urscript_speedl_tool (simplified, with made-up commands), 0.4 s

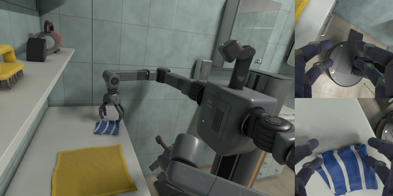R -177 541 1022, 2 100 8, 97 0 -23, 98, tips 22 -59 176, 22 58 176, -22 58 176, -22 -58 176. L 128 491 562, -6 76 64, 73 -40 55, 45, tips 22 32 176, 22 -33 176, -22 -32 176, -22 32 176. Camera 1445, 4 35 94, 99 -11 0

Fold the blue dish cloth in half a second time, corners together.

right: speedl(in_tool([-0.003, 0.000, 0.050, 0.00, 0.00, 0.00]), a=5)
right: rq_move(80)
right: set_thumb([0.000, -0.002, 0.000])
right: set_index([0.000, 0.006, 0.001])
right: set_middle([0.000, 0.006, 0.001])
right: set_ring([0.000, -0.006, 0.001])
left: speedl(in_tool([0.000, 0.000, 0.000, 0.00, 0.00, 0.00]), a=5)
left: rq_move(178)
left: set_thumb([0.000, 0.000, 0.000])
left: set_index([0.000, 0.000, 0.000])
left: set_middle([0.000, 0.000, 0.000])
left: set_ring([0.000, 0.000, 0.000])
